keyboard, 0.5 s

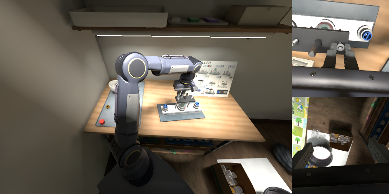R 493 406 -55, 0 100 0, -32 0 95, 110. L 221 467 436, 0 100 0, -99 0 -10, 14. Base. Head 43 47. Camera 647, 0 73 68, 100 0 0

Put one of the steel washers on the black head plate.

L> a1 f8 x6
